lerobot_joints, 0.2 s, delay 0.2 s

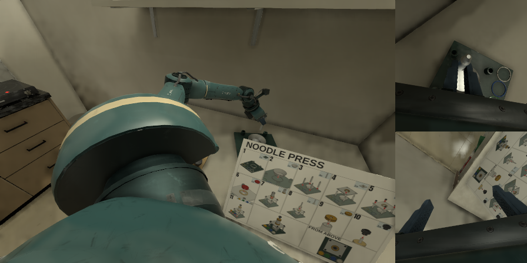R joints 132 27 -115 104 -55 79 -115, 407 -91 361, 0 0 -100, 0 100 0, 110. L joints 69 67 -84 70 -81 37 -18, 597 478 142, 61 -16 -77, -24 -97 2, 12. Torso joints 474. Base. Head 66 42. Camera 63 77 589, 30 69 -66, 92 -40 0
{"right_j1.pos": 132.0, "right_j2.pos": 27.0, "right_j3.pos": -115.1, "right_j4.pos": 103.9, "right_j5.pos": -54.7, "right_j6.pos": 79.5, "right_j7.pos": -114.7, "right_grip.pos": 100, "left_j1.pos": 69.4, "left_j2.pos": 67.4, "left_j3.pos": -84.3, "left_j4.pos": 70.5, "left_j5.pos": -80.5, "left_j6.pos": 36.5, "left_j7.pos": -17.7, "left_grip.pos": 11, "t1.pos": 473.9, "forward.pos": 0.0, "left.pos": 0.0, "turn_left.pos": 0.0, "pan.pos": 66.4, "tilt.pos": 41.6}

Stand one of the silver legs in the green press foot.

{"right_j1.pos": 132.0, "right_j2.pos": 27.0, "right_j3.pos": -115.1, "right_j4.pos": 103.9, "right_j5.pos": -54.7, "right_j6.pos": 79.4, "right_j7.pos": -114.7, "right_grip.pos": 100, "left_j1.pos": 71.1, "left_j2.pos": 56.3, "left_j3.pos": -88.7, "left_j4.pos": 60.3, "left_j5.pos": -98.6, "left_j6.pos": 32.9, "left_j7.pos": 10.6, "left_grip.pos": 0, "t1.pos": 474.2, "forward.pos": 0.1, "left.pos": 0.0, "turn_left.pos": 0.0, "pan.pos": 66.4, "tilt.pos": 41.6}
